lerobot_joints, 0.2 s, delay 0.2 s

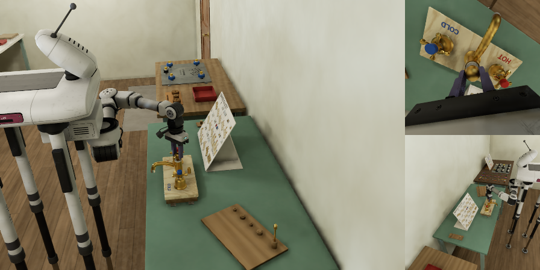R joints -95 100 80 136 76 90 -81, 535 145 153, 0 0 -100, -64 77 0, 30. Torso joints 673. Base. Camera 465 -1314 1027, 11 88 -47, 99 -14 -3
{"j1.pos": -95.4, "j2.pos": 99.7, "j3.pos": 80.5, "j4.pos": 135.6, "j5.pos": 76.3, "j6.pos": 89.6, "j7.pos": -80.6, "grip.pos": 28, "t1.pos": 673.5, "forward.pos": 0.0, "left.pos": 0.0, "turn_left.pos": 0.0}

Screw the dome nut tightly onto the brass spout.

{"j1.pos": -95.3, "j2.pos": 99.7, "j3.pos": 80.5, "j4.pos": 135.8, "j5.pos": 76.2, "j6.pos": 89.5, "j7.pos": -80.8, "grip.pos": 18, "t1.pos": 673.3, "forward.pos": 0.0, "left.pos": 0.2, "turn_left.pos": 0.0}
